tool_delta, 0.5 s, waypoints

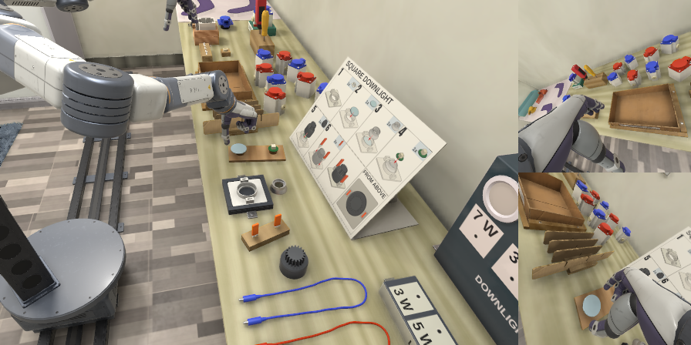R -36 592 824, 0 100 0, 68 0 73, 42, tips 15 7 124, 16 85 125, 6 44 74, -10 40 66, -21 39 59. L -241 412 1192, 0 100 0, -68 0 -73, 96, tips 15 12 123, 21 -106 124, 4 -106 125, -13 -107 122, -28 -104 102. Base. Camera 1468, 3 67 75, 100 -4 0

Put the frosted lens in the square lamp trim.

R501503530500500500496t500503500i500498500m500500500r500500501l500500500 L500500500 B500500500
